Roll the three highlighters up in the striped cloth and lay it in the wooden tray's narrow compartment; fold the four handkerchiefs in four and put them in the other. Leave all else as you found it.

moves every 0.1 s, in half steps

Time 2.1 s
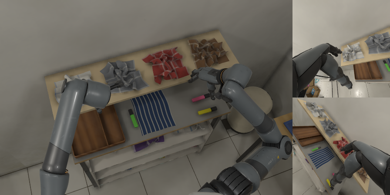C560 R564754409501600501433500574096t517487622i529606624m506607625r482607621e634765349 L453730382499600501567501426096t517513622i529394623m506393625r482393621e442708282

hold
B500500497
B500500491
B500500481
B500500470
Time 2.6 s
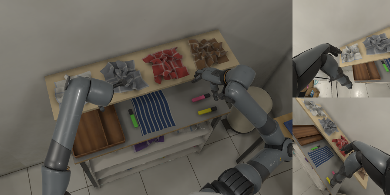C560 R569754408501600501435500576096t517487622i529606623m506607625r482607621e636765347 L457730385500600501564501423096t517513622i529394623m506393625r482393621e443708285

R504500500 L504500502 B500500461
B500500454
R504500499 L504498501 B500500447
B500500440
R502500500 L502500500 B500500434
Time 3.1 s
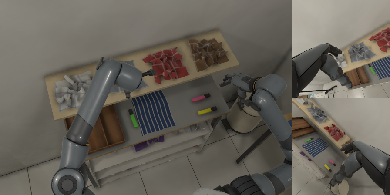C560 R599754401501600501452500587096t517487622i529606623m506607625r482607621e651766329 L484730401500600501548501412096t517513622i529394623m506393625r482393621e450708304

B500500430
B500500425
R501500497 B500500421
B500500419
R501498497 L501498497 B500500418
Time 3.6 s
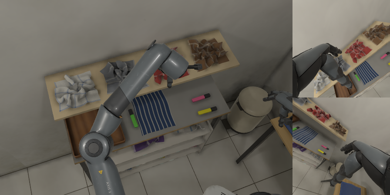C560 R638754380501600500479500598096t517487622i529606623m506607625r482607621e667766297 L528730413500600501521501402096t517513622i529394623m506393625r482393621e467708330

B500500419
B500500420
B500500423
B500500426
B500500431
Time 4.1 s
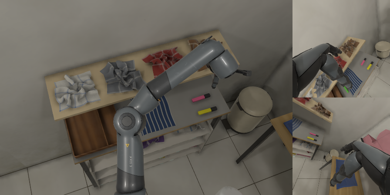C560 R670754349501600500508500600096t517487622i529606623m506607625r482607621e673766260 L574730412500600501491501400096t517513622i529394623m506393625r482393621e492708350

L497500500 B500500437
R497500500 B500500444
B500500451
B500500459
R499498502 L497500501 B500500467
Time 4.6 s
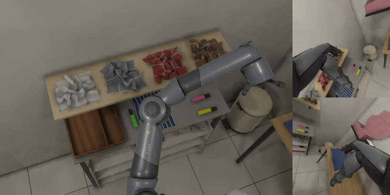C560 R685754324501600500527500596096t517487622i529606623m506607625r482607621e671766235 L603730404500600501472501404096t517513622i529394623m506393625r482393621e512708360

R498498503 B500500476
L497500501 B500500486
R496500503 L495500502 B501500495
B508500499
B522500501
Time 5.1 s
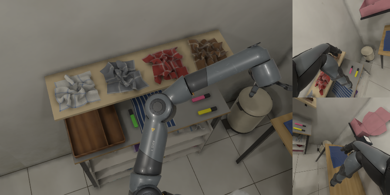C560 R687753320501600500531499595096t517487622i529606623m506607625r482607621e670766230 L608729403500600501469502405096t517513622i529394623m506393625r482393621e517708363

B536500500
B547500500
B554500500
B556500500
B551500500
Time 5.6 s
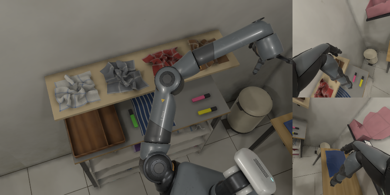C560 R696754348501600500531500595096t517487622i529606623m506607625r482607621e678766254 L618731431500600501469501405096t517513622i529394623m506393625r482393621e524708387

B543500500
B531500499
B516500499
B504500503
B499500513
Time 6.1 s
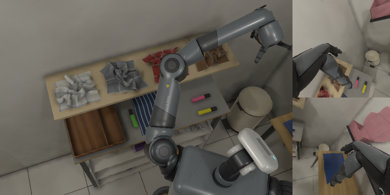C560 R699754359501600500530500595096t517487622i529606623m506607625r482607621e682765268 L621730442500600501469501405096t517513622i529394623m506393625r482393621e529708401

B499500526
R496498503 L495500502 B500500540
R498502512 L496504511 B500500552
L496504511 B500500561
B500500567
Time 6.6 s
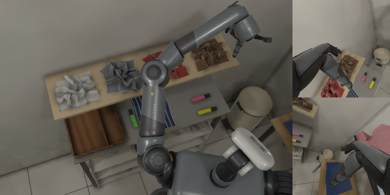C560 R686754383501600500513500599096t517487622i529606623m506607625r482607621e685765287 L593731450500600501487501401096t517513622i529394623m506393625r482393621e513708394

R496496495 B500500571
L497496495 B500500575
B500500576
B500500575
B500500571
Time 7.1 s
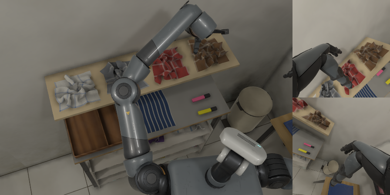C560 R657754414501600500485500599096t517487622i529606623m506607625r482607621e683765322 L549730453500600501515501401096t517513622i529394623m506393625r482393621e488708377

B500500565
L502498496 B500500556
B500500546
L504500500 B500500535
B500500523
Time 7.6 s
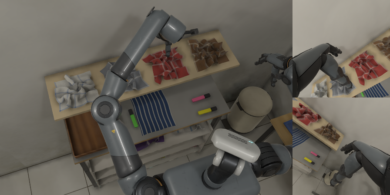C560 R634754429501600500467500594096t517487622i529606623m506607625r482607621e676765346 L521730448500600501532501405096t517513622i529394623m506393625r482393621e473708361

R504500500 L504500500 B500500510
R505500497
L504498500
hold
L500500500
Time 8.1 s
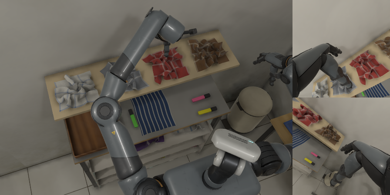C560 R634754430501600501466500594096t517487622i529606623m506607625r482607621e675765348 L521730448500600501533501406096t517513622i529394623m506393625r482393621e472708360

hold
hold
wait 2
E505501
E526503
E557506
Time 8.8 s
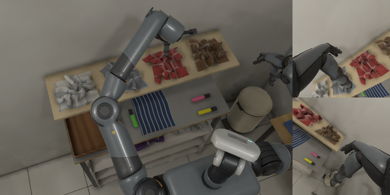C560 R634754430501600500466500594096t517487622i529606623m506607625r482607621e675766348 L521730448500600501533501406096t517513622i529394623m506393625r482393621e472708360

E590510
E614513
E623514
E614512
E588510
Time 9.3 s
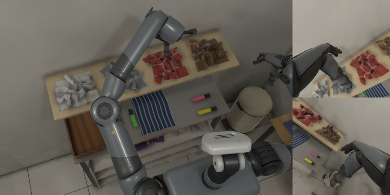C560 R633754430501600500466500594096t517487622i529606623m506607625r482607621e675765348 L520730448500600501533501406096t517513622i529394623m506393625r482393621e472708360

E553506
hold
hold
hold
hold
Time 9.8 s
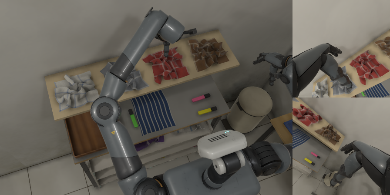C560 R633754430501600500466500594096t517487622i529606623m506607625r482607621e675765348 L520730448500600501533501406096t517513622i529394623m506393625r482393621e472708360

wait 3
L502500501501500496500
L506504502503498491500
L510508501505496480500e483506494
L515508501506494470500e474508489
L517508500506490458500e467514486
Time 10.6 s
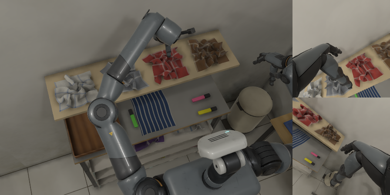C560 R634754430501600500466500594096t517487622i529606623m506607625r482607621e675765348 L523731448513599504536499407096t517513622i529394623m506393625r482393621e469710358

L522508497506486447500e459520483
L526504492505482438500e454522480
L527500488501478426500e448526473
L525492483495474418500e446530468
L518484479490470409500e444528461
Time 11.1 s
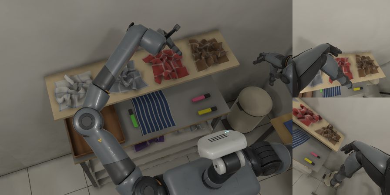C560 R634754430501600500466500594096t517487622i529606623m506607625r482607621e675766348 L533731446568572514545475414096t517513622i529394623m506393625r482393621e456716352

L509476475482466400500e442532454
L495468473474462393500e442534448
L480464474465458388500e444534442
L461464478458456385500e448532437
L443470482453456381500e454528433
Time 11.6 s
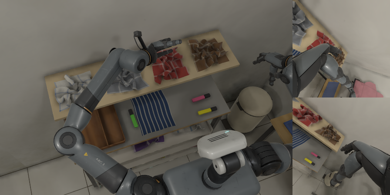C560 R633754430501600500466500594096t517487622i529606623m506607625r482607621e675765348 L531720440591491540516419444096t517513622i529394623m506393625r482393621e441724337

L427480485448454382500e458524428
L414496486446454383500e463522425
L403510487446454383500e469518425
L397528487446454388500
L395542484451454393500
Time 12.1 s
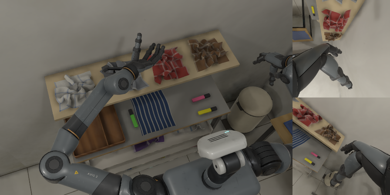C560 R633754430501600500466500594096t517487622i529606623m506607625r482607621e675765348 L504718437524454586437426478096t517513622i529394623m506393625r482393621e432728317

L399554479455454399500
L407562474459454407500
L417566471464456417500
L427566468470458428500e500490453
L440562466475462440500
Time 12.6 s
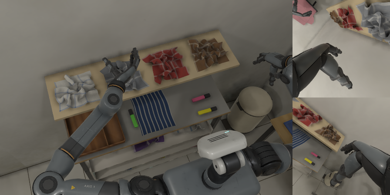C560 R633754430501600500466500594096t517487622i529606623m506607625r482607621e675765348 L478737430460497592409485460096t517513622i529394623m506393625r482393621e430729301

L452550468481468453500
L463544474485474463500
L475530481490480473500
L487518489493488485500
L495508496
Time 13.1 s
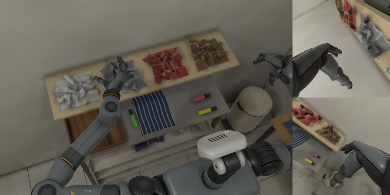C560 R633754430501600501466500594096t517487622i529606623m506607625r482607621e675765348 L468748423445524580419506442096t517513622i529394623m506393625r482393621e430727295

hold
hold
hold
R498502499 L508496494495502496500
R498506499r500499500 L517496487486504491500t500499500r500501500
R498510499t500505502i500497501m500498500 L528496482479506486500t500495501i500503501m500502500
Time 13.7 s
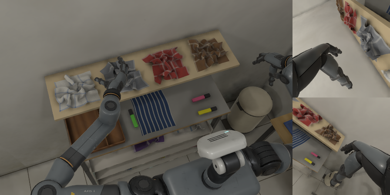C560 R633754430501600500466500594096t517487622i529606623m506607625r482607621e675766348 L470748422446530579418506442096t517512622i529394623m506393625r482393621e431726294

R496514499t500502501i500498501r500498500 L537496479474506482500t500498501i500502501r500502500
R494518500t500506502i500497501 L540498476471508481500
R494520500t500512503i500493502m500495501 L538502475469508479500i500501500m500502500r500502500
R494522500t500509502i500495501m500496500r500499500 L538504477469508479500
R489526500t500498500i500501500m500498500r500498500 L540504478471508481500t500499500i500501500m500502500r500502500
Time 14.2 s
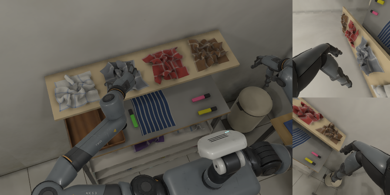C560 R632759430501600500466500594085t517498625i528597626m506602625r482604621e675768346 L480749416459558571416506447096t517510623i528400625m506396625r482396621e432719294

R489528500r500498500 L540508478471508481500
R489532500t500495499i500504499m500499500r500498500 L540510478469508479500t500498501i500498499m500502500r500502500
R487538500499502502500t500498500i500502499r500498500 L538514477469508480500m500502500
R485542501t500502500i500500499m500498500r500498500 L538518475469508480500t500497501i500498499m500503500r500502500
R482550502t500504501i500501500m500499500r500497500 L540522476469508480500t500494501i500496499m500501500r500502500
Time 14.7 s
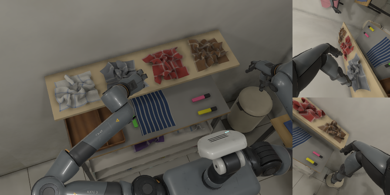C560 R628769430500600500467500594089t517493624i528598626m506601625r483601621e674772342 L491753409476582553413506452091t517508623i528403626m506399624r483398621e433716298

R480560502t500514502i500497500m500497500r500495500 L538526475471510481500t500487502i501500500m500502500r500504500
R476572502t500502500i500501499m500496500 L535536474472510482500t500498500i500499498m500503500
R474580501t500501499i500501499m500495500r500495500 L529542472474510482500t500500499m500505500r500504500e500502513
R474576501i500504498m500495500 L521542478483508488500i500500499e501500509
R475572500t500501499i500502498m500495500r500495500 L510540484489506494500t500496500i500500501r500504500
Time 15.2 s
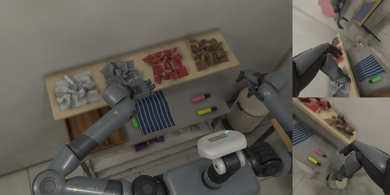C560 R622788431500600500467500594079t517499624i528593627m506595625r483595621e672777336 L500763401494594534410509458082t517502624i528403625m506403624r483404621e433716302

R473578499t500503500i500498498m500496500 L505550485493504495500t500481501i499510501m500506500
R473586499t500504500m500495500r500495500e495510483 L505564487497504497500t500496500i500503500m500505500r500504500
R470590500t500504500i501509499m500496500r500496500 L502582488496504499500i500500499m500504500r500504500
R470588500t500504500m500495500r500495500 L501594490496504499500t500504499i500499499m500504500r500505500
R472584501t500504500i501508499 L503600491498504499500
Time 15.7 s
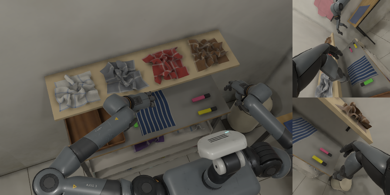C560 R614812431500600500467500594074t517504624i529601625m506588625r484588621e670781333 L502783398498596529408509461072t517496624i528407625m506409624r483409621e432722304

R474578501t500504500m500495500r500495500 L503602491497504501500t500497500i500503500m500504500r500504500
R476570502t500504500 L501602490497504501500i500504500m500503500
R475566504500500500500t500504500m500495500r500495500 L501602492500504500500t500496500m500504500r500505500e498536525
R477560505t500504500 L500602494500504500500t500496500i500503500
R480556508m500496500r500497500 L499600496t500496500i500504500m500505500r500505500
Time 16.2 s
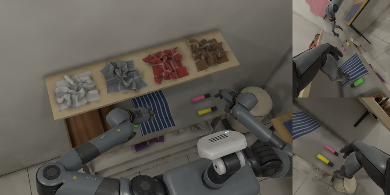C560 R608831432500600500467500594064t517510624i528599626m506582625r484582621e666788334 L503810395499596528407509465062t517492624i527412625m506415624r484415621e430732310

R479552512t500503500r500498500 L499598496500502500500t500496500
R477550517500498500500t500503500m500496500r500497500 L499596496500504500500t500496500i499506500m500505500r500505500
R473554529t500503500r500497500 L497596503t500496500i500504500m500504500
R467556539t500503500m500496500r500496500 L495596513501502498500t500496500i499506500m500505500r500505500
R464554549t500503500r500497500 L491592526502500494500t500496500m500504500r500504500
